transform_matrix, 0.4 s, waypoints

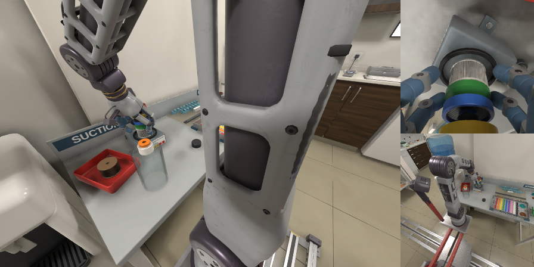R 741 -79 95, 17 -32 -93, 87 49 -1, 62, tips 18 -39 147, 18 39 147, -18 34 147, -18 -33 147. Base. Camera 304 120 358, 51 -65 -57, -79 -61 0
matrix: -0.460 0.871 0.172 0.741 0.811 0.491 -0.318 -0.079 -0.362 -0.006 -0.932 0.095; gripper: 0.062; thumb: 0.018 -0.039 0.147; index: 0.018 0.039 0.147; middle: -0.018 0.034 0.147; ring: -0.018 -0.033 0.147
base: 0.000 0.000 0.000

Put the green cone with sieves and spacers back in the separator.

matrix: -0.459 0.871 0.173 0.741 0.812 0.490 -0.318 -0.079 -0.362 -0.006 -0.932 0.094; gripper: 0.084; thumb: 0.018 -0.049 0.147; index: 0.018 0.050 0.147; middle: -0.018 0.028 0.145; ring: -0.018 -0.029 0.145
